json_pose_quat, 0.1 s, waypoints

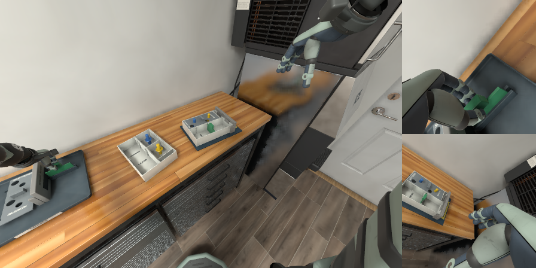R 445 -285 1457, 0 1 -100, 100 0 0, 81, tips 13 -10 103, 18 89 104, 3 90 105, -11 90 102. L 541 554 1094, -1 -1 -100, -86 -51 1, 12, tips 12 -24 105, 17 -49 105, 4 -49 106, -11 -50 102. Base. Head -8 43. Camera 136 -10 1579, 72 -10 -68, -14 -99 0
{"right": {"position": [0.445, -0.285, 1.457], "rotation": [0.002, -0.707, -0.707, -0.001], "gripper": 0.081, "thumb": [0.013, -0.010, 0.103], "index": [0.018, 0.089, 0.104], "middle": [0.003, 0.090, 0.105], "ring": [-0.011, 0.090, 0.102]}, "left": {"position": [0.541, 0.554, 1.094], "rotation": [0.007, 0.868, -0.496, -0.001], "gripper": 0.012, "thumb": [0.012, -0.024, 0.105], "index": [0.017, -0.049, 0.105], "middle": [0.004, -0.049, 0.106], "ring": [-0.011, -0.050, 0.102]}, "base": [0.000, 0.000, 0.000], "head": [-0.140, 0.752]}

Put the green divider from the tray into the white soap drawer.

{"right": {"position": [0.445, -0.284, 1.457], "rotation": [0.000, -0.707, -0.707, 0.001]}, "left": {"rotation": [0.005, 0.870, -0.493, -0.001], "gripper": 0.000, "thumb": [0.012, -0.024, 0.104], "index": [0.017, -0.046, 0.105], "middle": [0.004, -0.044, 0.106], "ring": [-0.011, -0.047, 0.102]}}
